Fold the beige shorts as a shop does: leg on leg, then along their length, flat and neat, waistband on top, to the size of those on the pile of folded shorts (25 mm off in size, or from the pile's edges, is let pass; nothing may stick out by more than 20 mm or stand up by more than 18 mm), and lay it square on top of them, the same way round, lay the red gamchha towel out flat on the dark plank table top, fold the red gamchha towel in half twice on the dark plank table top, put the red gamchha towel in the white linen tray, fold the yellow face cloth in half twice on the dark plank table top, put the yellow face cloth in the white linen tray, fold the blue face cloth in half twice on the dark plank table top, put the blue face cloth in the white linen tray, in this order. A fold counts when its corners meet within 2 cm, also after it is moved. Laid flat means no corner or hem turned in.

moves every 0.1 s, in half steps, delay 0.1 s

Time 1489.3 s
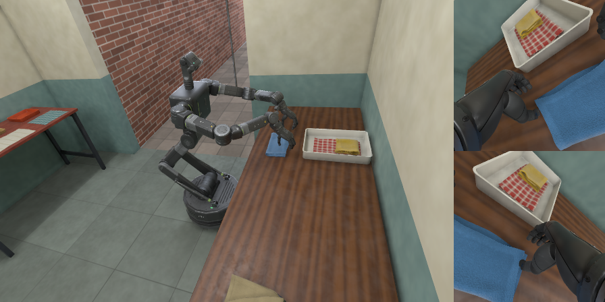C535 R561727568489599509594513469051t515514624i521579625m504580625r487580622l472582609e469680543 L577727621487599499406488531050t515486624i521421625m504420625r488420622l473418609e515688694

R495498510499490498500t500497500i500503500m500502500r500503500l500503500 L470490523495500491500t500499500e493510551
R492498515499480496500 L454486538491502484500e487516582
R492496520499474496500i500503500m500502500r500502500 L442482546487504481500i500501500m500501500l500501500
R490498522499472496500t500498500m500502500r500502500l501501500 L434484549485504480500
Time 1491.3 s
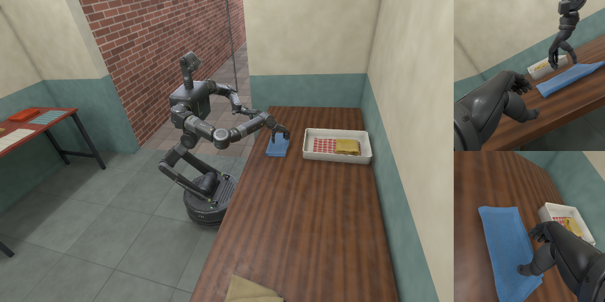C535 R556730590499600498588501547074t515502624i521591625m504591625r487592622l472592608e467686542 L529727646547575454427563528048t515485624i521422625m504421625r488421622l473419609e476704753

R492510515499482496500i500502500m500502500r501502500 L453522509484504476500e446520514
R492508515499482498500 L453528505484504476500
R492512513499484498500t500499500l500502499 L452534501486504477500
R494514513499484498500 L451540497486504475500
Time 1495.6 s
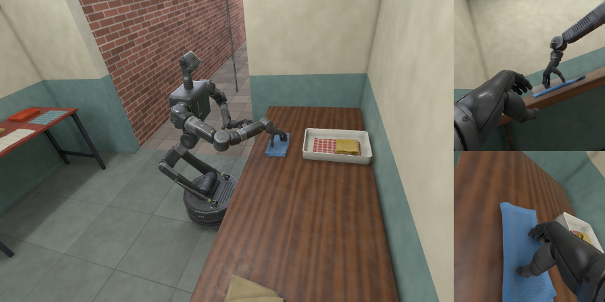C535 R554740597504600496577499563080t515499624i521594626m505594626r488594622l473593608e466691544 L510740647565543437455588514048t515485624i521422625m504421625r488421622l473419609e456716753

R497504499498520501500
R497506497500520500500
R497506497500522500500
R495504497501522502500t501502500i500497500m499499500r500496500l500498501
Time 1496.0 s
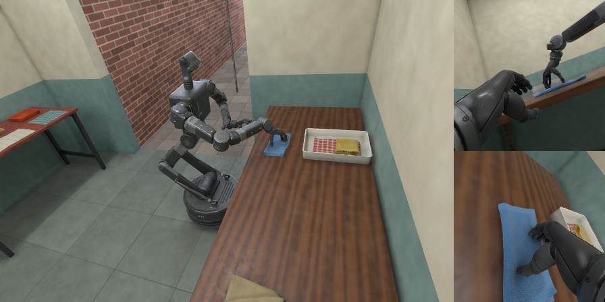C535 R553740597504600496585499553080t514499625i521594625m505595625r488594622l473594608e466691544 L510740647565543437455588514048t515485624i521422625m504421625r488421622l473419609e456716753

R495504497501522502500t501507501i500494501m499498500r500494500l500497501
R496506499501522502500t501513501i500492501m500496500
R495506497500522500500t501511501m500496500r500497500l500498501
R494506500498520501500t502506500
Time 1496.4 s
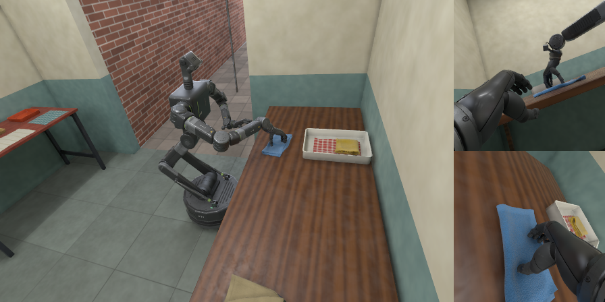C535 R553740597502600496592500540070t514506626i521588626m504592625r488589622l473590609e466692544 L510740647565543437455588514048t515485624i521422625m504421625r488421622l473419609e456716753

R493506498498520501500t502501500i500498500r499498500l500497501
R494506500501520502500t502498499r499497500
R494506500501522502500t502497499m500499500r500497500l500497500
R494506500501522502500m500498500r500497500
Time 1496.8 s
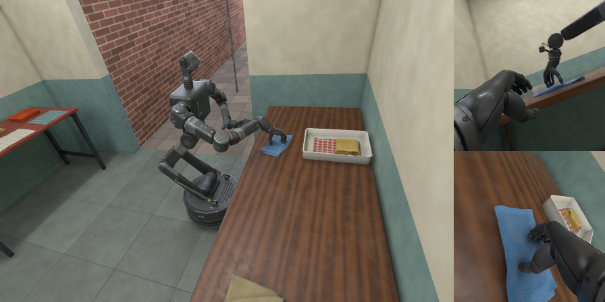C535 R552740597502600495596500528066t513508625i521587626m504591625r487586622l473587610e466692544 L510740647565543437455588514048t515485624i521422625m504421625r488421622l473419609e456716753

R494506500500522500500m500497500r500497500l500498499
R491504499500522500500i500498499r500497500l499498500
R491504499501522502500
R492506501501520502500i500498500m500498500r500498500l500498500
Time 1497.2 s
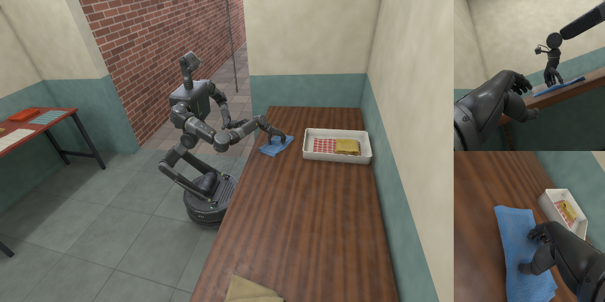C535 R551740597502600495599499514066t514506624i521586625m504589625r487582622l472584609e466694545 L510740647565543437455588514048t515485624i521422625m504421625r488421622l473419609e456716753

R492506501501520502500m500498500r500498500
R490504501498522501500
R489504499499522503500
R490506501501522502500
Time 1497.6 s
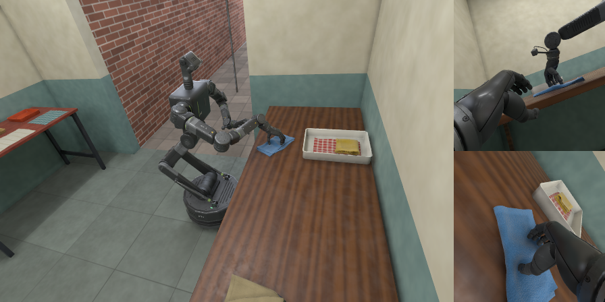C535 R550740598501600495600499500066t514506624i521585625m504588625r487580622l473582609e466695547 L510740647565543437455588514048t515485624i521422625m504421625r488421622l473419609e456716753

R492506501501520502500
R490504501500522500500
R490504501500522500500
R487504500501522502500
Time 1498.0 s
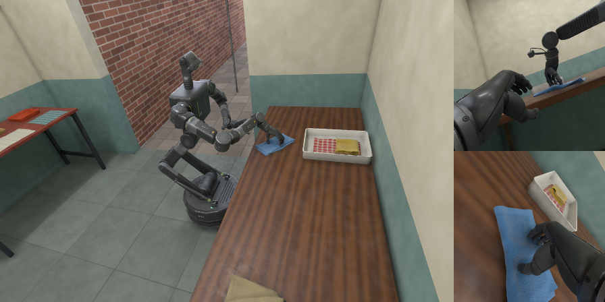C535 R549740598500600495599499486065t514506624i521585625m504588625r487580622l473582609e467696549 L510740647565543437455588514048t515485624i521422625m504421625r488421622l473419609e456716753

R488506502501520502500
R488506502501520502500
R488504502501522502500
R487506500499522503500
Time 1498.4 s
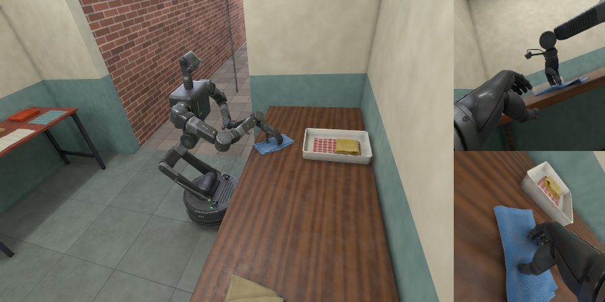C535 R548740599499600495596500473065t514506624i521585626m504588625r487580622l473582609e468697551 L510740647565543437455588514048t515485624i521422625m504421625r488421622l473419609e456716753

R488506502498522501500
R488506502500520500500
R486504502501520502500
R485504501501522502500
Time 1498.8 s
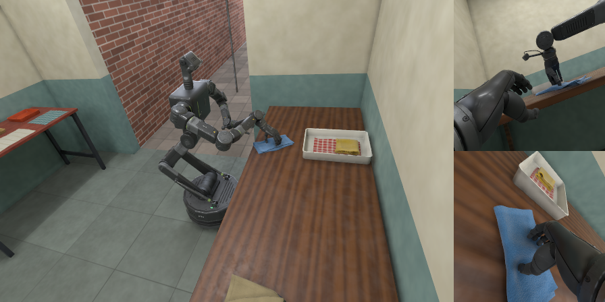C535 R546740599499600495592499460065t514506624i521585626m504588625r487580622l473582609e468698554 L510740647565543437455588514048t515485624i521422625m504421625r488421622l473419609e456716753

R486506502501522502500l500499500
R486506502501522502500
R486504502501522502500
R485504501501522502500
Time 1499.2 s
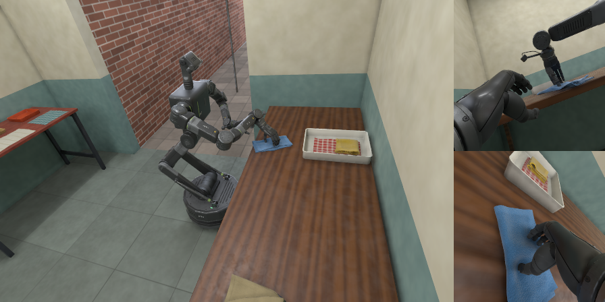C535 R544740600498600496585500447065t514506624i521585626m504588625r487580622l473582609e469699557 L510740647565543437455588514048t515485624i521422625m504421625r488421622l473419609e456716753

R486504502500520500500
R484506503500520500500
R484504503501520502500
R484504503501522502500m500498500
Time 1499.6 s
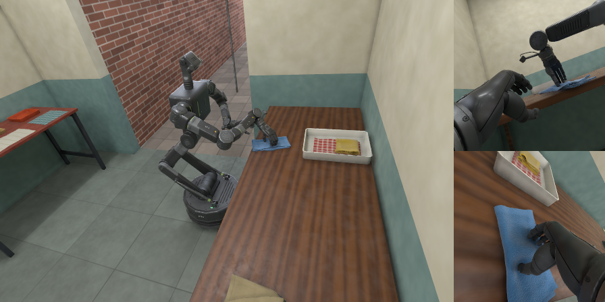C535 R541740600498600496577499436065t514507624i521585626m504588625r487580622l473582609e470700559 L510740647565543437455588514048t515485624i521422625m504421625r488421622l473419609e456716753

R484504503501522502500
R484504503501520502500r500499500
R486504502501516502500t501500500i500498500
hold
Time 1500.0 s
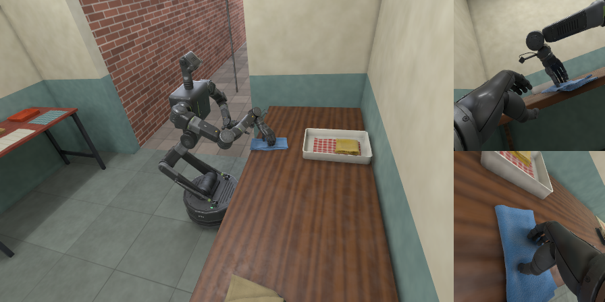C535 R539740601497600497568500427064t515507624i521585626m504587625r487580622l473582609e470702563 L510740647565543437455588514048t515485624i521422625m504421625r488421622l473419609e456716753

hold
R496504499500502500500
Rl500499500
Rr500499500
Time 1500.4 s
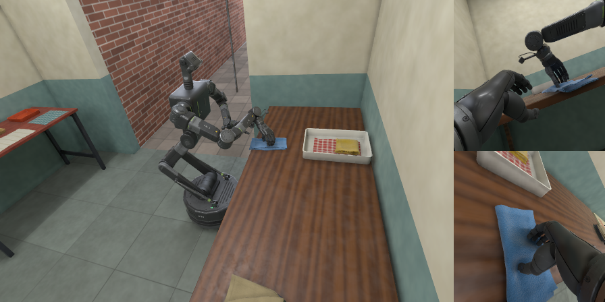C535 R539740601497600496566499425063t515507624i521584625m504586625r487579622l473581609e471702564 L510740647565543437455588514048t515485624i521422625m504421625r488421622l473419609e456716753

R497504499
R497504499501502502500
R496504499501504502500
R496504499501506502500
R494504500501508502500
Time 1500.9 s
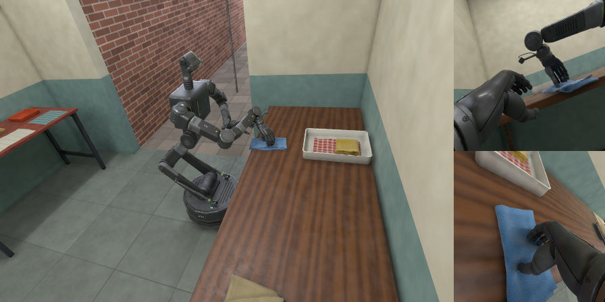C535 R538740602496600496565500424063t515507624i521584625m504586625r487579622l473581609e471702564 L510740647565543437455588514048t515485624i521422625m504421625r488421622l473419609e456716753

R494504500500510500500
R494504500500510500500m500499500
R494502500501510502500
R494504500501510502500t501500500
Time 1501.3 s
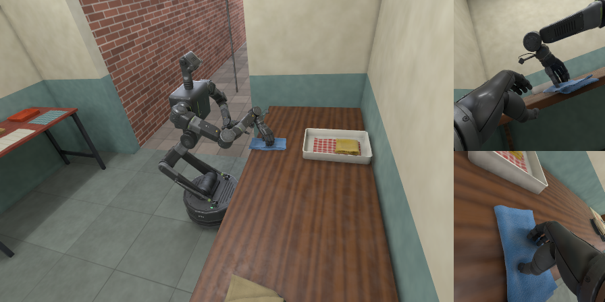C535 R538740602496600497560499420063t514507624i521584625m504586625r487579622l473581609e471702565 L510740647565543437455588514048t515485624i521422625m504421625r488421622l473419609e456716753

R494504500501508502500i500498500
R494504500500506500500
R496502499500506500500m500498500
Rr500499500l500499500
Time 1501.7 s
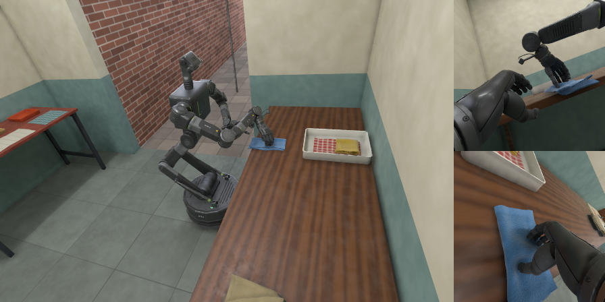C535 R537740602496600497556499417062t515508624i522583625m504586625r487579622l473581609e471703567 L510740647565543437455588514048t515485624i521422625m504421625r488421622l473419609e456716753

hold
Rt501500500
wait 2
Rt500499500i499500500m500500501r500502500l500502500
R497500499i499501500r500504500l500505500
R497496499t501496500i500506500m500505500r500511500l500508500
R497492499t501493500i500508500m500506500r500510500l500512498
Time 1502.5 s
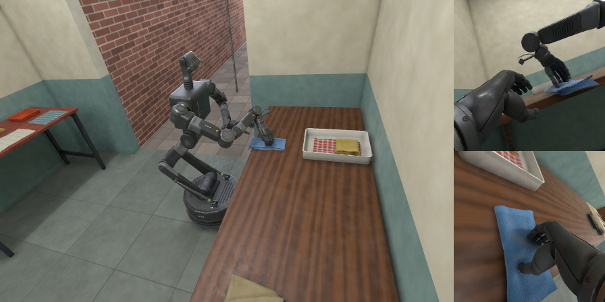C535 R537740602496600497555499417062t514507624i521584625m504585626r487581622l472584609e471703567 L510740647565543437455588514048t515485624i521422625m504421625r488421622l473419609e456716753

R497484499t501496500r500508500l500507499
R499476498t500496500i500506500m499503500r500503500e509482495
R499474498t500497500i500504500m500504500r500505500l500503499e510476492
R497478499m500503500e510476492
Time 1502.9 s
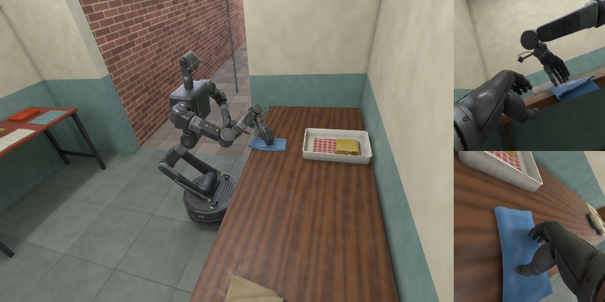C535 R537737602496600497555500417076t515501624i521593626m504591625r487591622l472593608e472701567 L510740647565543437455588514048t515485624i521422625m504421625r488421622l473419609e456716753

R497484499e506484494
hold
hold
hold
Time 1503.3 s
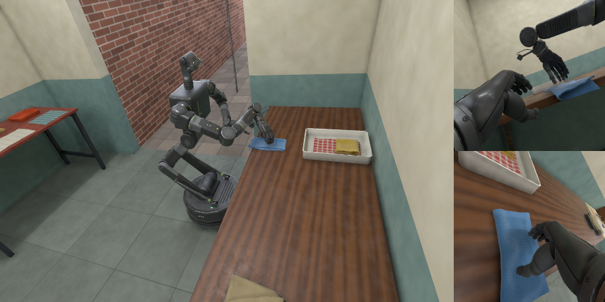C535 R537735602496600497555500416080t515499624i521594626m504594625r487594622l472596607e473698565 L510740647565543437455588514048t515485624i521422625m504421625r488421622l473419609e456716753

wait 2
R500502500
R500504500e503492497
R497508499e504488494
R499508496e502488493
R497510499e499496498
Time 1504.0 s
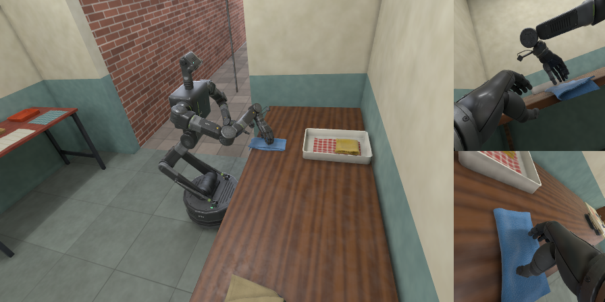C535 R537736602496600497555500416080t515499624i521594626m504594625r487594622l472596607e474697565 L510740647565543437455588514048t515485624i521422625m504421625r488421622l473419609e456716753

R500510500
R497512499
R497512499
R497512499
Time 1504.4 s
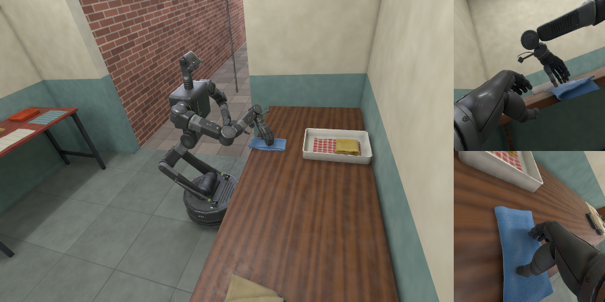C535 R537738602496600497555500416080t515499624i521594626m504594625r487594622l472596607e474697565 L510740647565543437455588514048t515485624i521422625m504421625r488421622l473419609e456716753

R499510498
R500508500
R500506500
hold
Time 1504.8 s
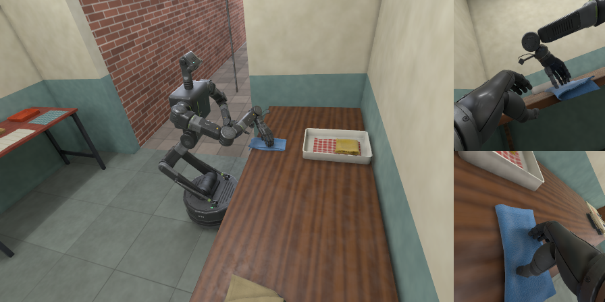C535 R537740602496600497555499416080t515499624i521594625m504594625r487594622l472596607e473698565 L510740647565543437455588514048t515485624i521422625m504421625r488421622l473419609e456716753

R499498498
hold
hold
hold
hold
